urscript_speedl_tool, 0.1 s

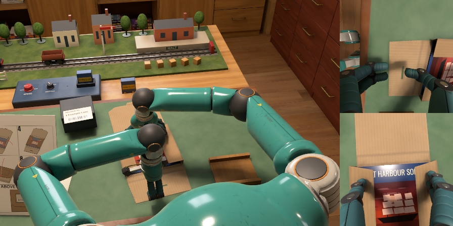R -93 888 929, -6 94 34, 96 -4 27, 126, tips 0 -75 146, 12 74 147, -12 74 147. L -58 877 687, -4 99 11, -29 -11 95, 31, tips 0 25 130, 12 -23 130, -12 -23 131. Base. Camera 920, 0 65 76, 100 0 0

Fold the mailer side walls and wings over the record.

speedl(in_tool([0.000, 0.000, 0.000, 0.00, 0.00, 0.00]), a=5) # right
rq_move(17) # right
set_thumb([0.000, 0.000, 0.000]) # right
set_index([0.000, 0.000, 0.000]) # right
set_middle([0.000, 0.000, 0.000]) # right
speedl(in_tool([0.006, -0.015, 0.118, 0.00, 0.00, 0.00]), a=5) # left
rq_move(193) # left
set_thumb([0.000, 0.000, 0.000]) # left
set_index([0.000, 0.000, 0.000]) # left
set_middle([0.000, 0.000, 0.000]) # left
set_base([0.000, 0.000, 0.00])
